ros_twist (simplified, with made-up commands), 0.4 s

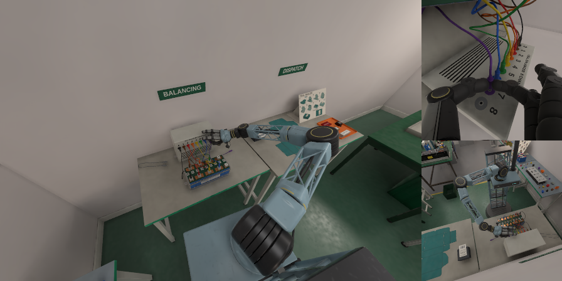R 756 -73 172, 34 84 -43, -4 47 88, 4, tips 0 -17 159, 30 94 177, 0 10 160, -30 94 177. Camera 17 177 956, 67 -23 -71, -33 -94 0

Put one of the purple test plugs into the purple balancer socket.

twist: {linear: {x: 0.004, y: 0.001, z: 0.000}, angular: {x: 0.00, y: 0.00, z: 0.00}}
gripper: {position: 0.000}
thumb: {thumb_x: 0.000, thumb_y: 0.005, thumb_z: -0.003}
index: {index_x: 0.000, index_y: 0.000, index_z: 0.000}
middle: {middle_x: 0.000, middle_y: -0.010, middle_z: -0.008}
ring: {ring_x: 0.000, ring_y: 0.003, ring_z: 0.000}
